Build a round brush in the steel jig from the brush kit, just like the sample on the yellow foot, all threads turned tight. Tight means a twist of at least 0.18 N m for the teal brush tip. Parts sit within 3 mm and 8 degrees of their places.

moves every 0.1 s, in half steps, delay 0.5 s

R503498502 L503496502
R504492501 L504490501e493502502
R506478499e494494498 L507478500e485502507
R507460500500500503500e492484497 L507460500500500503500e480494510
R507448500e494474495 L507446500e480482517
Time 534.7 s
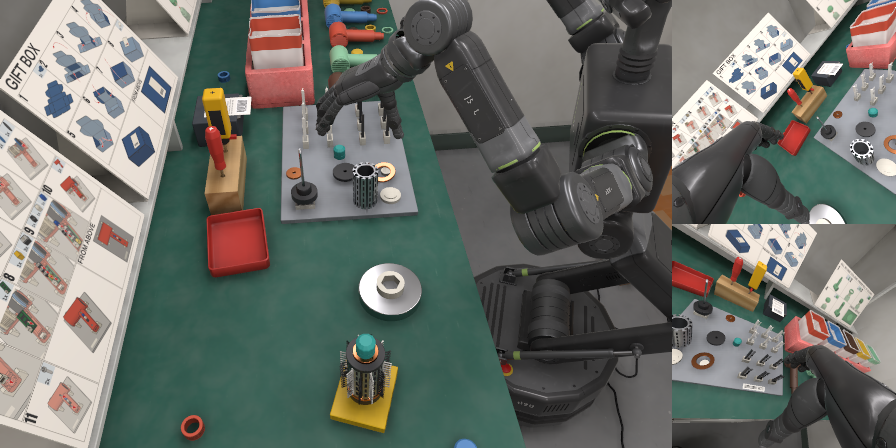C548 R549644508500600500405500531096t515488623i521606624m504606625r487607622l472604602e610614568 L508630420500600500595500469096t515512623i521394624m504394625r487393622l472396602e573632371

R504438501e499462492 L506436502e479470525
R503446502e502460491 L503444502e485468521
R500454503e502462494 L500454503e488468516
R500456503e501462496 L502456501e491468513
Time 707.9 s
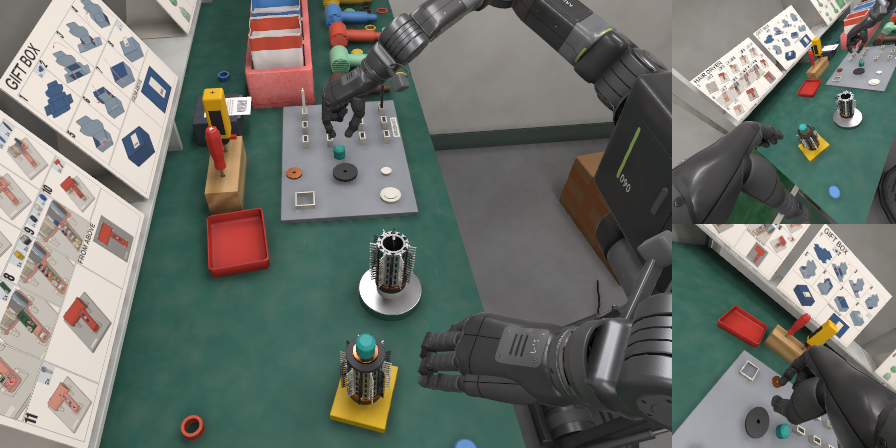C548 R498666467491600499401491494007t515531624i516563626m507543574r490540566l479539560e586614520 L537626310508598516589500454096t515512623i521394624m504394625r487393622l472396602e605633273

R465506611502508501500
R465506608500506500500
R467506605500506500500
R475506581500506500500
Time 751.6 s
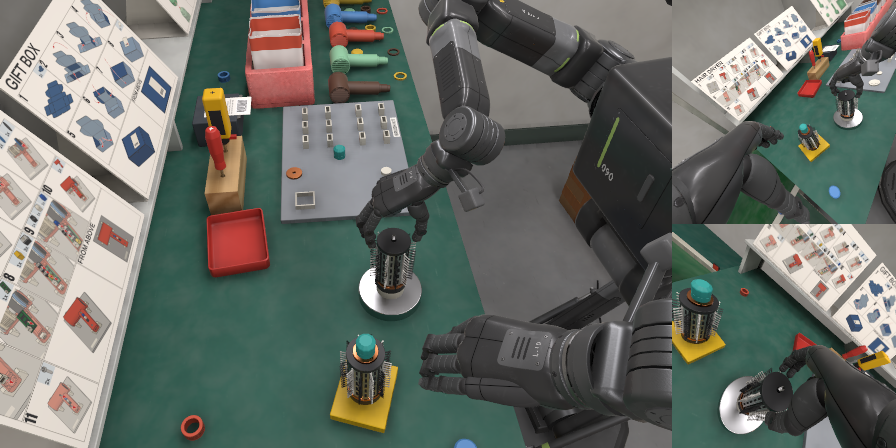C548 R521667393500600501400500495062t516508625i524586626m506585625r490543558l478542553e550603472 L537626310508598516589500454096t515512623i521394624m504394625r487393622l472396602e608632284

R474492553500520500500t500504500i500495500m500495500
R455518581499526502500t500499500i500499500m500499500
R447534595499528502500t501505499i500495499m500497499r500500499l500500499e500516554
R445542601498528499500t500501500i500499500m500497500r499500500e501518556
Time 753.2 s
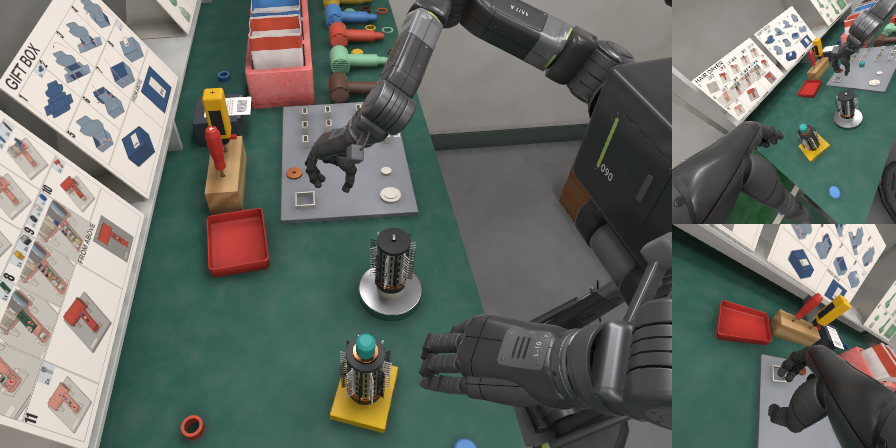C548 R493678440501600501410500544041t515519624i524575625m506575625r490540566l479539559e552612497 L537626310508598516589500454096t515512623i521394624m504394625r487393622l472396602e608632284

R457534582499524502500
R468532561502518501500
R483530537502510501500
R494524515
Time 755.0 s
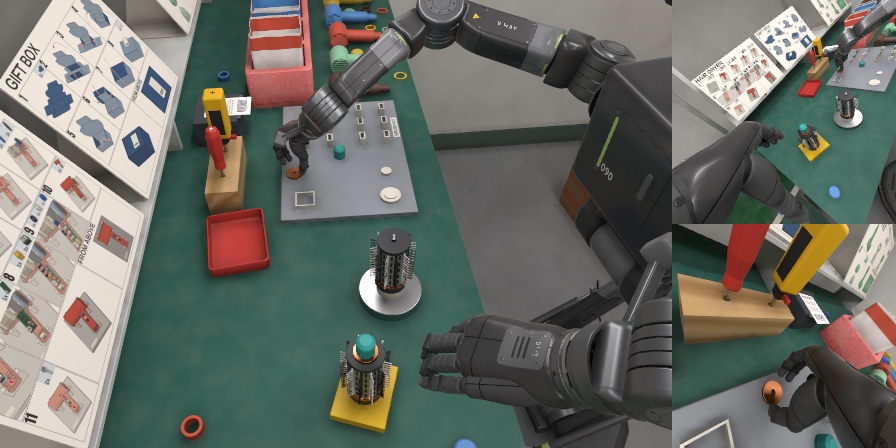C548 R472698477500600500432500573041t515519624i524575625m506575625r490540567l478539560e551626502 L537626310508598516589500454096t515512623i521394624m504394625r487393622l472396602e608632284

Rt500503500i500496500m500496500
Rt500503500i500496500m500496500
Rt500503500i500496500m500496500
Rt500504500i500501500m500496500
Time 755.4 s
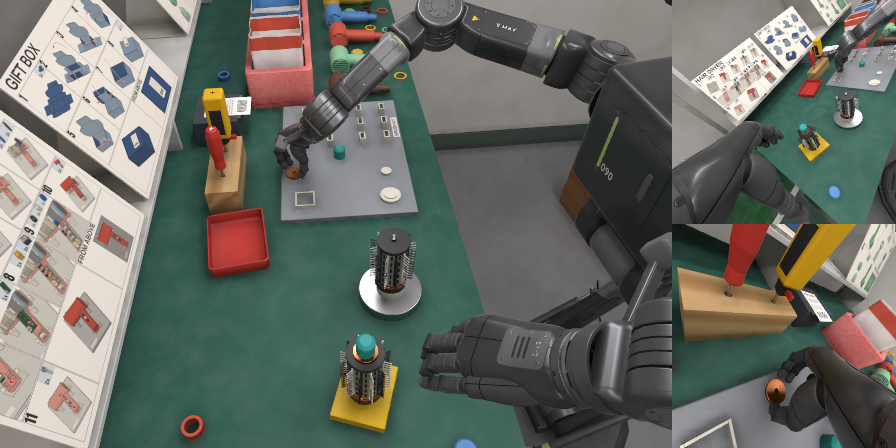C548 R471701477500600500432500573036t515521624i524572625m506573625r490540567l478539560e551627502 L537626310508598516589500454096t515512623i521394624m504394625r487393622l472396602e608632284

Rt500499500m500498500
Rt500504499i500498499r500500499l501500499
Rt500506499i499495500m500498499r500500497l501500497
Ri499496500
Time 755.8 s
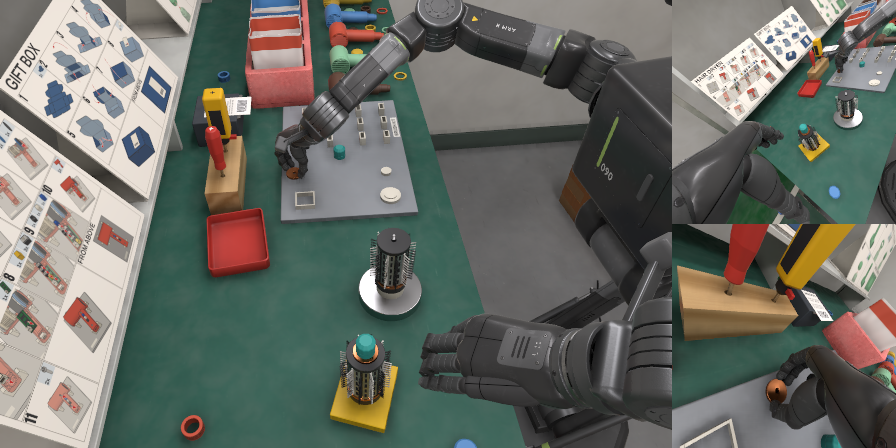C548 R471701477500600500432500573028t515525624i524568625m506567625r490540567l478539560e550627502 L537626310508598516589500454096t515512623i521394624m504394625r487393622l472396602e608632284

Rr500500497l500500497
Rt500503499i500498499m500498499r500500497
R503494500t500504499m500497499r500500497l500500498
R504482498t501505498i500498499r500500497l500501498
R509470487500498500500t501506498m500496498l501501498
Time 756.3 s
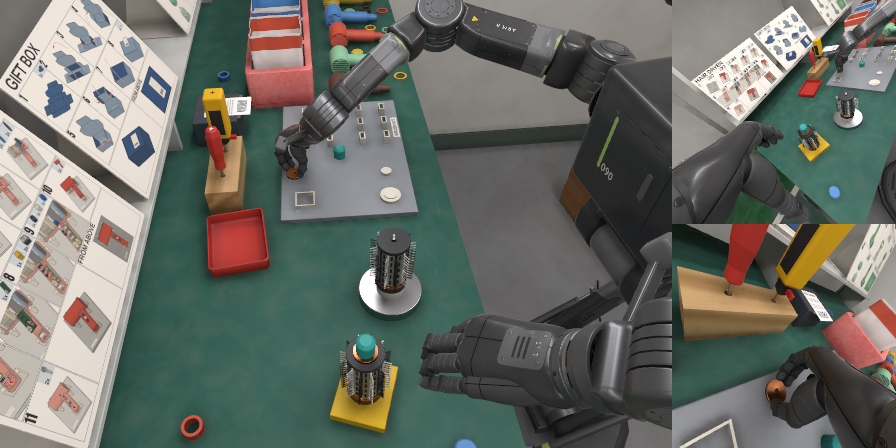C548 R471701477500600500432500573024t515528624i524566625m506566625r490540565l479539559e550627502 L537626310508598516589500454096t515512623i521394624m504394625r487393622l472396602e608632284

R521462468500494500500t501508498i500497499m500495498r500501498l501501498
R534460443500488500500r500501498l500501498
R546456424500484500500r500501498
R551454414500480500500r500501498l500501498
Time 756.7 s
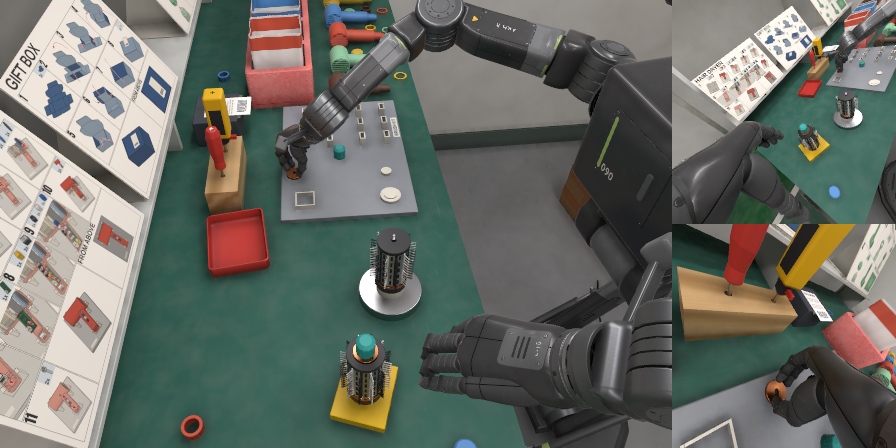C548 R472701476500600500432500573020t515530624i523564624m506566625r490540561l479539556e550627502 L537626310508598516589500454096t515512623i521394624m504394625r487393622l472396602e608632284

R554452410500480500500e501462481
R556452410498480499500r499501499
R556452410498480499500
R555452409500480500500
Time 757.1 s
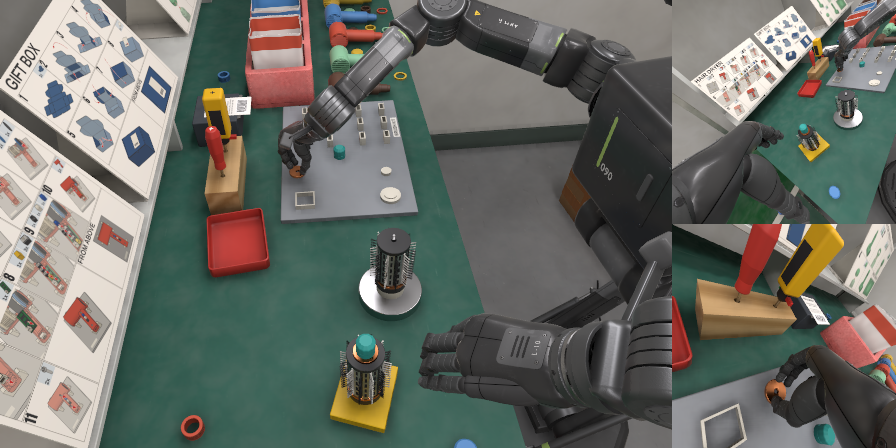C548 R475695471500600500429500571020t516530623i524564624m506566625r490541559l479541553e551623503 L537626310508598516589500454096t515512623i521394624m504394625r487393622l472396602e608632284

R554452410500480500500r500501499
R554452410498480499500
R556450410498480499500
R555452412500480500500
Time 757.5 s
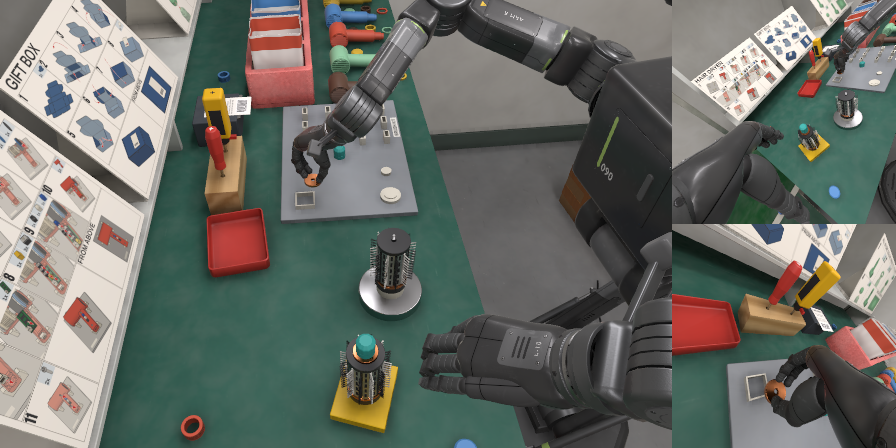C548 R485686453499600500421500561020t516530623i524564624m506566625r490542557l479542551e552617500 L537626310508598516589500454096t515512623i521394624m504394625r487393622l472396602e608632284

R555452412500480500500e502462447
R555452412500480500500e503464445
R555452412498480499500
R554454413498480499500
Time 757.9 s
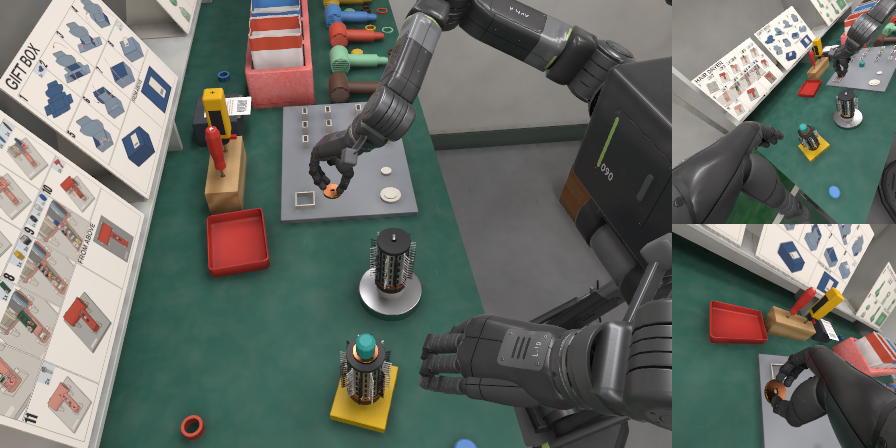C548 R496677435499600500413500549020t516530623i524564624m506566625r490542556l478542551e551611493 L537626310508598516589500454096t515512623i521394624m504394625r487393622l472396602e608632284

R549456420500482500500
R544460430500484500500
R536468444500488500500
R523478465498492499500
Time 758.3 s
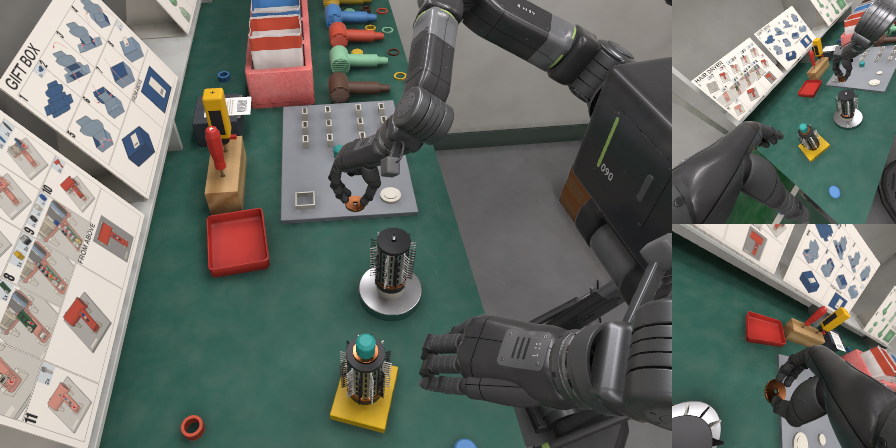C548 R506668417499600500407499537020t516530623i524564624m506566625r490543556l478542551e551604483 L537626310508598516589500454096t515512623i521394624m504394625r487393622l472396602e608632284

R512490484
hold
R502498504
hold
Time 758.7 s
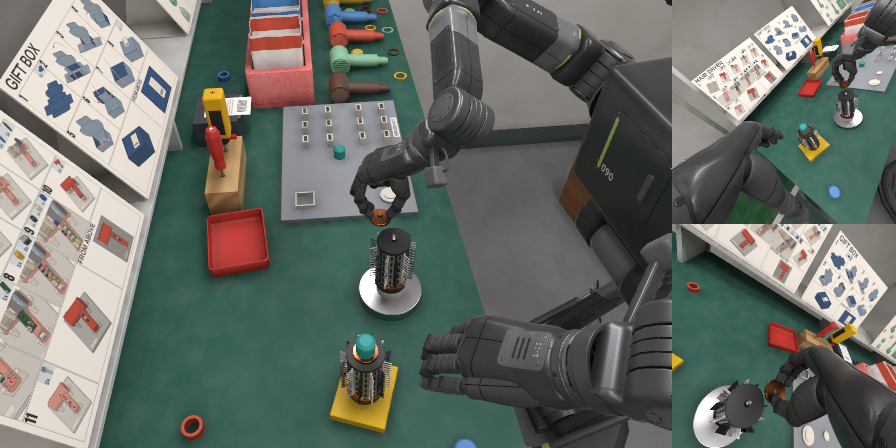C548 R516659400499600500403499525020t516530623i524564624m506566625r490543556l478542551e552599472 L537626310508598516589500454096t515512623i521394624m504394625r487393622l472396602e608632284

hold
hold
hold
hold
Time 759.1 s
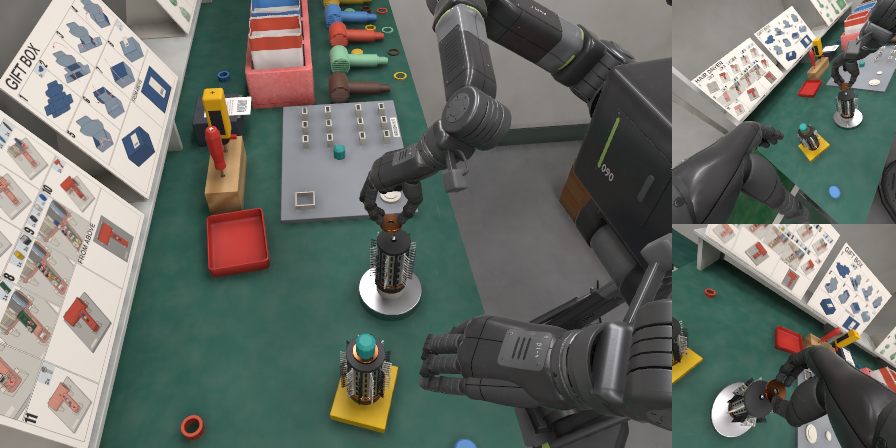C548 R519657395500600499402500522020t516530623i524564624m506566625r490543556l478542551e553598469 L537626310508598516589500454096t515512623i521394624m504394625r487393622l472396602e608632284

hold
hold
hold
R502498504
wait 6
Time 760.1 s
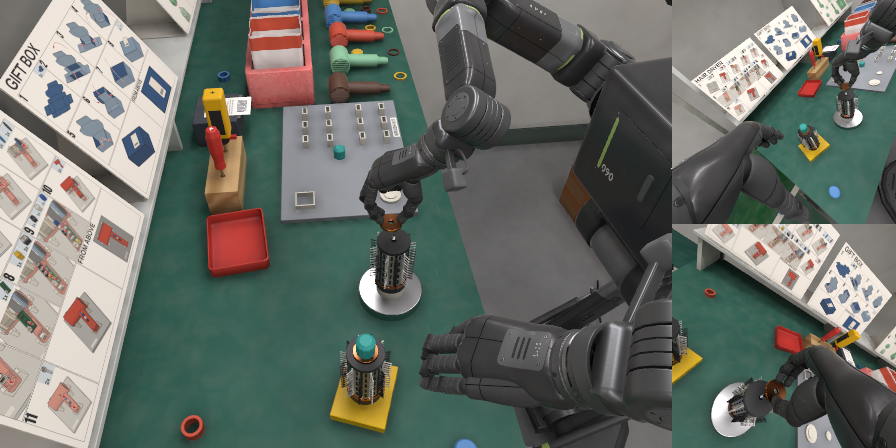C548 R519657395500600499402500522020t516530623i524564624m506566625r490543556l478542551e553598469 L537626310508598516589500454096t515512623i521394624m504394625r487393622l472396602e608632284

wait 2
R506504495502498501500
R509512487
R509516487
R506514495
R503510502
R502508504
R500506503
R500506503
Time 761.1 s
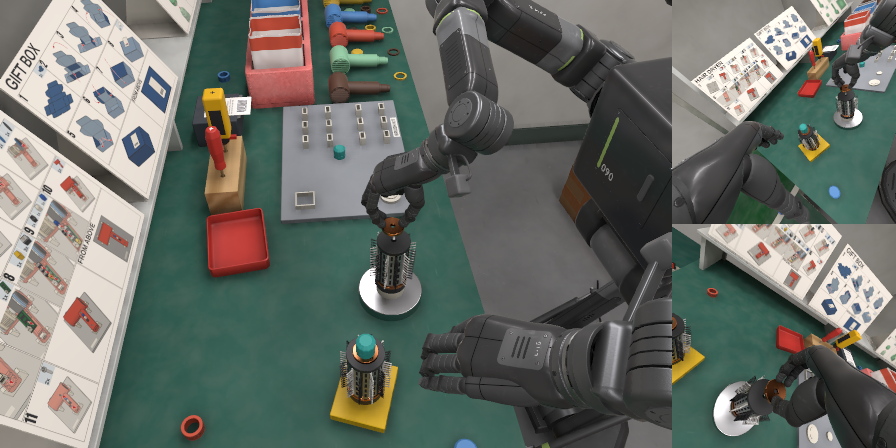C548 R520658394500600500402500521020t516530623i524564624m506566625r490543556l478542551e553598468 L537626310508598516589500454096t515512623i521394624m504394625r487393622l472396602e608632284

R502506501
R503504502
R503502502
hold
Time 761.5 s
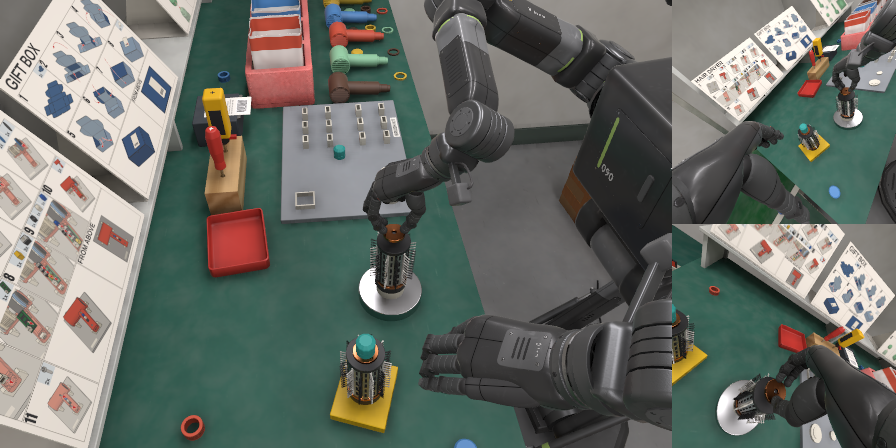C548 R520661393500600500402500521020t516530623i524564624m506566625r490543556l478542551e552600467 L537626310508598516589500454096t515512623i521394624m504394625r487393622l472396602e608632284

hold
hold
R500504503
R500510503l499500500
